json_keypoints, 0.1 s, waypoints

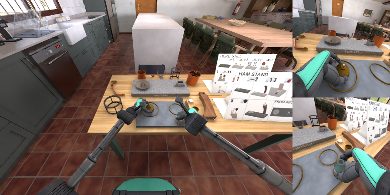R 462 -204 813, 38 26 -89, 56 -83 0, 34, tips 15 20 124, 23 69 126, 6 70 125, -10 43 56, -22 42 51. L 550 -21 786, 24 -69 -69, -97 -24 -10, 30, tips 14 -15 124, 14 -76 125, 6 -45 63, -10 -43 56, -22 -42 51. Base. Head 0 38. Camera 143 0 1292, 70 0 -71, 0 -100 0
{"right": {"points": [416.3, -234.8, 919.9, 446.7, -181.5, 813.3, 477.2, -226.4, 813.4], "thumb": [15.0, 20.2, 124.4], "index": [23.4, 69.2, 125.7], "middle": [6.5, 69.7, 125.4], "ring": [-10.4, 43.4, 55.6], "little": [-22.0, 41.6, 50.7]}, "left": {"points": [520.5, 61.4, 868.4, 525.8, -26.9, 783.5, 574.0, -15.0, 788.7], "thumb": [13.6, -15.3, 124.4], "index": [14.4, -75.8, 124.9], "middle": [6.3, -44.6, 62.6], "ring": [-10.3, -43.2, 55.9], "little": [-22.1, -42.0, 50.8]}, "base": [0.0, 0.0, 0.000], "head": [-0.001, 0.663]}

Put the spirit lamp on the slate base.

{"right": {"points": [416.1, -234.9, 920.1, 450.5, -187.4, 813.5, 473.1, -220.7, 813.5], "thumb": [16.3, 39.0, 120.6], "index": [23.0, 60.0, 123.5], "middle": [6.1, 61.6, 123.1], "ring": [-10.6, 43.7, 55.3], "little": [-21.3, 40.8, 51.3]}, "left": {"points": [521.2, 61.0, 869.5, 525.0, -27.0, 783.7, 576.3, -14.3, 789.4], "thumb": [13.3, -12.5, 124.5], "index": [14.4, -78.3, 125.2], "middle": [6.3, -44.2, 62.8], "ring": [-10.6, -42.7, 55.4], "little": [-21.3, -40.8, 52.0]}, "base": [0.3, 0.1, 0.000], "head": [-0.010, 0.656]}
